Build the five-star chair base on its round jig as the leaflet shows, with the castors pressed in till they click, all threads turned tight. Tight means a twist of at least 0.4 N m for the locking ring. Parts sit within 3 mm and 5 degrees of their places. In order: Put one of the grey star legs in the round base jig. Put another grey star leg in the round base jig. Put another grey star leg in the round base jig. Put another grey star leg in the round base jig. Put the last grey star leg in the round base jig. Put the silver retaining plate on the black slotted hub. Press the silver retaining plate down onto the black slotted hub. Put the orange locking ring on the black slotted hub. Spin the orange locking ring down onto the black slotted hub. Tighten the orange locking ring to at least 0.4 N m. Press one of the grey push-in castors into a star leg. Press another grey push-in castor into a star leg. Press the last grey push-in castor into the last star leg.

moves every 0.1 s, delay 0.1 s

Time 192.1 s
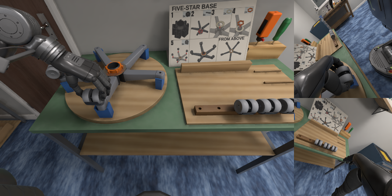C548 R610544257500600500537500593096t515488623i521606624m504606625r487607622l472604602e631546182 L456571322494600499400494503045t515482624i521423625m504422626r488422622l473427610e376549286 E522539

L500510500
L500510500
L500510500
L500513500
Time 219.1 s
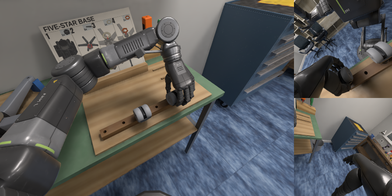C548 R609544256500600500537500593096t515488623i521606624m504606625r487607622l472604602e630546182 L523589334497600504453495588047t516485625i522423625m504422625r487423622l473427609e445556331 E522539

L499481500e502488500
L499471500
L499468499
L499477499
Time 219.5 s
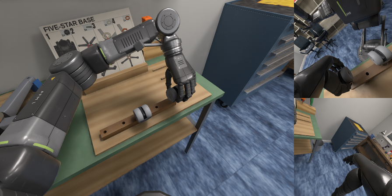C548 R609544256500600500537500593096t515488623i521606624m504606625r487607622l472604602e630546182 L523582334498600504453495588048t516485625i522423626m504422625r487423622l473427609e446552331 E522539

L499487499
Lt500460488
hold
hold
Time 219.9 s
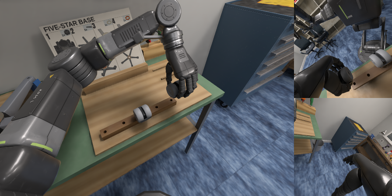C548 R609544256500600500537500593096t515488623i521606624m504606625r487607622l472604602e630546182 L523578334497600504453495588047t515485625i522423626m504422625r487423622l473427609e447550331 E522539

B500500503
B502501513
B504502528
B507504544
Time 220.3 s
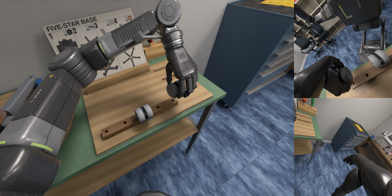C547 R609544257500600501537499593096t515488623i521606624m504606625r487607622l472604602e630546182 L523578334497600504453495588047t515485625i522423626m504422625r487423622l473427609e447550332 E522539

B508505557
L498499501 B509506567
B510507573
B511508577
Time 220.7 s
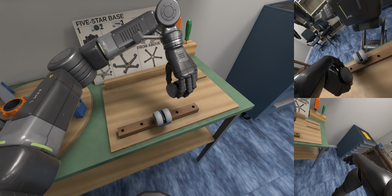C548 R609544257500600500537500593096t515488623i521606624m504606625r487607622l472604602e630546182 L523578334497600504453495588047t515485625i522423626m504422625r487423622l473427609e447550331 E522539

B511507577
B510507575
B510506568
B509506560
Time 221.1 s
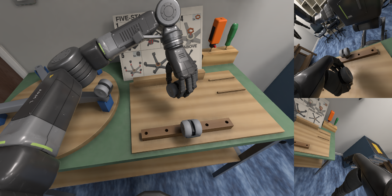C548 R609544256500600500537500593096t515488623i521606624m504606625r487607622l472604602e630546181 L523578334497600504453495588048t515485625i522423626m504422625r487423622l473427609e447550331 E522539

B507504546
B504503533
B502501518
hold
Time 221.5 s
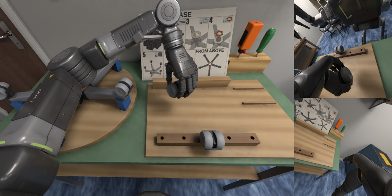C548 R609544256500600500537500593096t515488623i521606624m504606625r487607622l472604602e630546181 L523578334498600504453495588048t515485625i522423626m504422625r487423622l473427609e447550330 E522539

hold
hold
hold
hold
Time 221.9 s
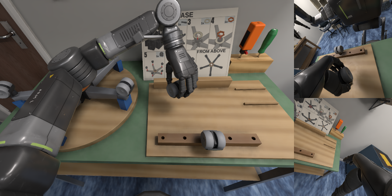C548 R609544256500600500537500593096t515488623i521606624m504606625r487607622l472604602e630546182 L523578334497600504453495588048t515485625i522423626m504422625r487423622l473427609e447550331 E522539

hold
hold
L494492502500497500500
L488487505500493500500
L479487510500487499500
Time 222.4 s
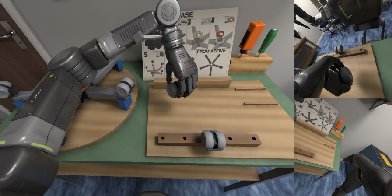C548 R609544256500600500537500593096t515488623i521606624m504606625r487607622l472604602e630546182 L522577335497600504451495587048t515485625i522423626m504422625r487423622l473427609e445549331 E522539

L472492514500482499500
L468496517500479499500
L467496517500478500500t502460488
L468496516500479500500e463498491
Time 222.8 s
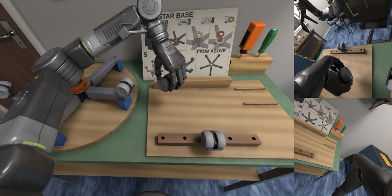C548 R609544256500600500537500593096t515488623i521606624m504606625r487607622l472604602e630546182 L512574340497600503432496573048t515485625i522423626m504422625r487423622l473427609e432549329 E522539

L469496516500479500500e465497490
L468496517500479500500e466498489
L468496517500479499500e466500487
L468496517500479499500
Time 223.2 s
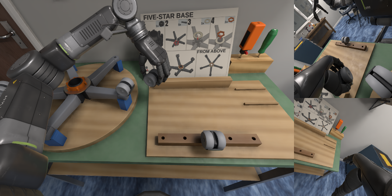C548 R609544256500600500537500593096t515488623i521606624m504606625r487607622l472604602e630546182 L500573347496600502414496551048t515485625i522423626m504422625r487423622l473427609e418549325 E522539

L468496516500479499500
L468496516500479500500
L468496516500479500500
L468496517500479500500
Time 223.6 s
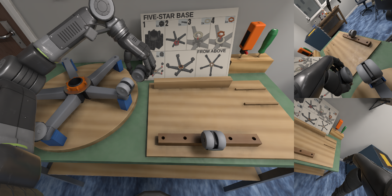C548 R610544256500600500537500593096t515488623i521606624m504606625r487607622l472604602e630546182 L489572353497600501403497525048t515485625i522423626m504422625r487423622l473427609e408549320 E522539

L468496516500479500500
L469496516500479500500
L469496516500479500500
L469496517500479500500e480496484
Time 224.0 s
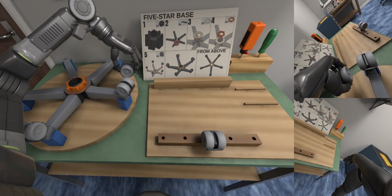C548 R610544256500600500537500593096t515488623i521606624m504606625r487607622l472604602e630546182 L477571360497600500400497498048t515485625i522423626m504422625r487423622l473427609e400549314 E522539

L468496516501479500500
L469496516501479500500
L469495516501479500500
L469495516500479499500
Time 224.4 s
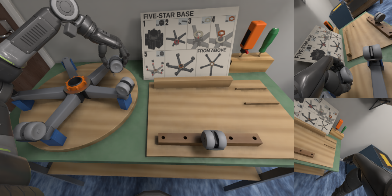C548 R609544256500600500537500593096t515488623i521606624m504606625r487607622l472604602e631546182 L465570366497600499405497470048t515485625i522423626m504422625r487423622l473427609e393547308 E522539

L468496516500479500500
L468496516500479500500
L469496516501479500500
L469496516501479500500
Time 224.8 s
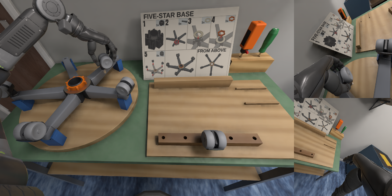C548 R609544256500600500537500593096t515488623i521606624m504606625r487607622l472604602e631546182 L453568373498600498417498444048t515485625i522423626m504422625r487423622l473427609e389548304 E522539

L469496516501479500500
L469496517500479500500
L469496517500479500500
L470496516500479500500e497496496
